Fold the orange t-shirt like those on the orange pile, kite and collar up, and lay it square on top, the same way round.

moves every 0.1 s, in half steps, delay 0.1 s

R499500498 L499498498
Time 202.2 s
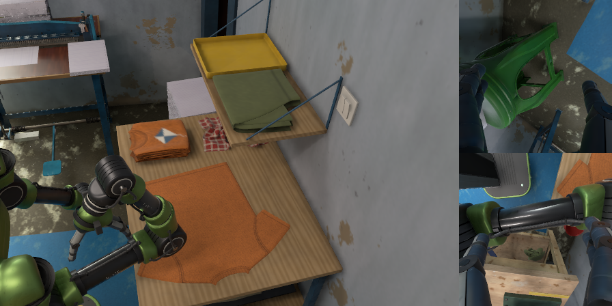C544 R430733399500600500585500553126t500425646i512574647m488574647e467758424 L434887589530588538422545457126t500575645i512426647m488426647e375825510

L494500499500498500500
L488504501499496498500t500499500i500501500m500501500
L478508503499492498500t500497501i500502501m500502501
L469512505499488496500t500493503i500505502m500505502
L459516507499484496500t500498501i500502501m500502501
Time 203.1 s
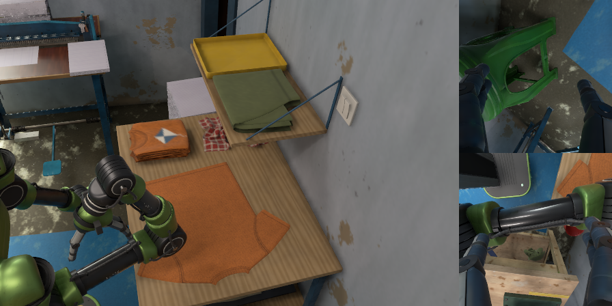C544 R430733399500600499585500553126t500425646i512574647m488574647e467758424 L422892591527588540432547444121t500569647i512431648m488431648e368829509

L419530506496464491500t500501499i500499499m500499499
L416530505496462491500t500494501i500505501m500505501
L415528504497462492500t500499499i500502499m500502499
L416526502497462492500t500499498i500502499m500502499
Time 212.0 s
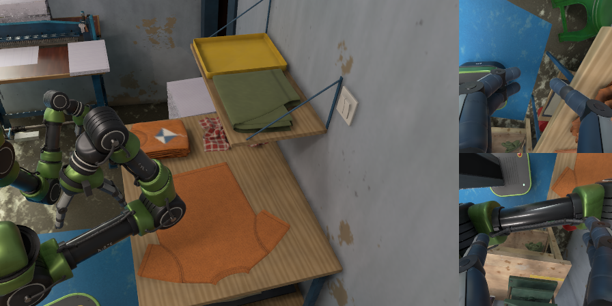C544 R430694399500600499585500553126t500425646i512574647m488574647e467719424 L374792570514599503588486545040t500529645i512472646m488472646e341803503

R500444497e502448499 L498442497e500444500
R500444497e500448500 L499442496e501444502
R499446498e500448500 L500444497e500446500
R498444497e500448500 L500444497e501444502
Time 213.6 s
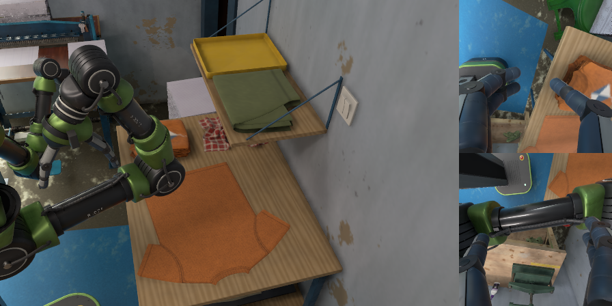C544 R430661399500600499585500553126t500425646i512574647m488574647e467686424 L374759570514599503588486545040t500529645i512472646m488472646e340769502

hold
hold
hold
L499496498 B503500500
B511500500
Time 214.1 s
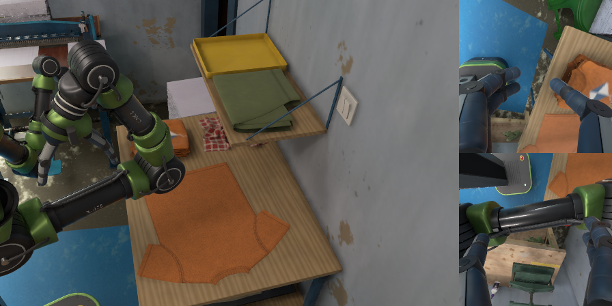C544 R430660399500600499585500553126t500425646i512574647m488574647e467686424 L374758569514599503588486545040t500529645i512472646m488472646e341768502

B524500500
B536500500
B545500500
B548500500
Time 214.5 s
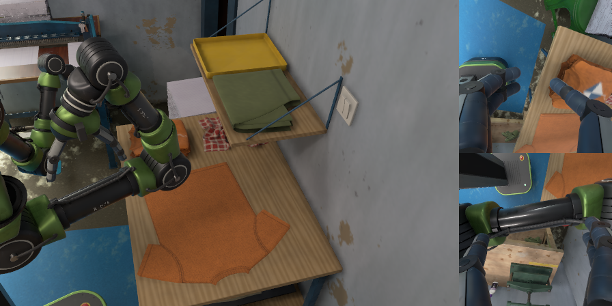C544 R438660404500600500585500553126t500425646i512574647m488574647e478686431 L383758575514599503588486545040t500529645i512472646m488472646e352768509

B547500500
B540500500
B529500500
B515500500
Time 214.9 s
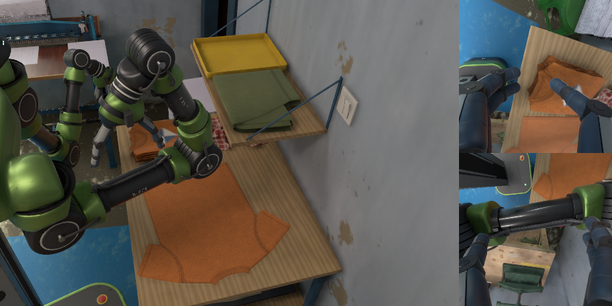C544 R457660416499600499585501553126t500425646i512574647m488574647e492685440 L401758586513599503588487545040t500529645i512472646m488472646e366768517

hold
hold
R497498495
hold
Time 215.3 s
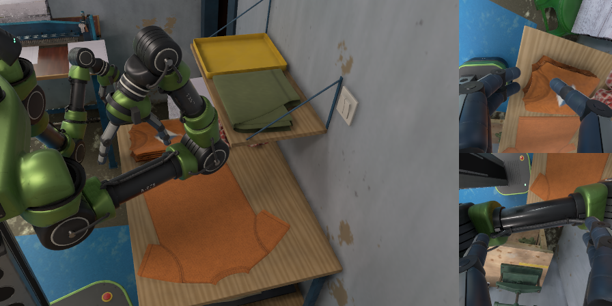C544 R455660415500600500585500553126t500425646i512574647m488574647e493685441 L400757585514599503588486545040t500529645i512472646m488472646e367768518

hold
hold
hold
hold
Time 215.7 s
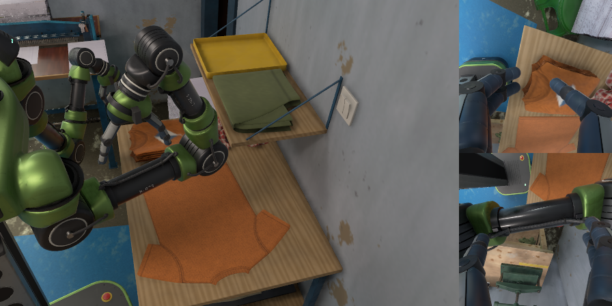C544 R457660416500600499585501553126t500425646i512574647m488574647e493685441 L401758586514599503588487545040t500529645i512472646m488472646e367768518

hold
hold
hold
Lt500501500
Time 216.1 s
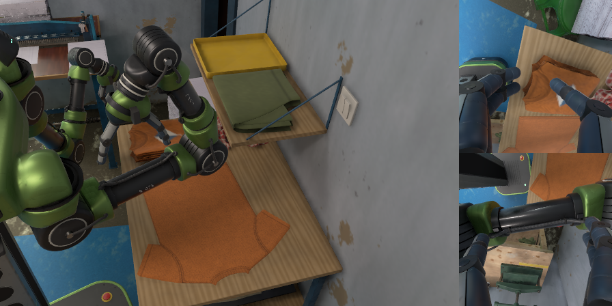C544 R457660415500600499585500553126t500425646i512574647m488574647e493685441 L401758586514599503588486545040t500529645i512472646m488472646e367768518

R504502492497498500500 L504498495
R508504487494498499500t500501500 L505498494
R513508481491496501500t500504501i500497501m500497501 L509498489
R521510478487494502500t500503500i500497500m500497500 L514500488
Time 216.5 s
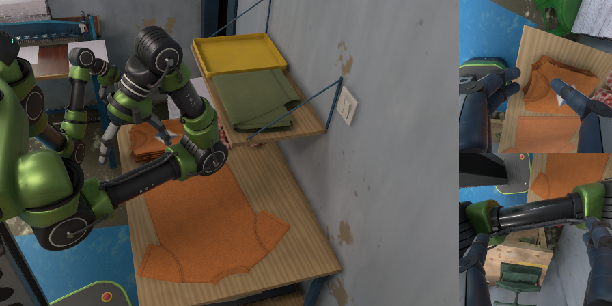C544 R457660415500600498584501554126t500426646i512574647m488574647e494687440 L401758586514599503588486545041t500529645i512472646m488472646e367768518

R529514475482492503500t500505501i500496501m500496501 L519500485500502500500
R535516470481490504500t500501499i500499499m500499499 L523502484
R540518467476486504500t500503501i500498501m500498501 L528502481
R545520464475484506500t500508502i500493502m500493502 L530502479502502499500
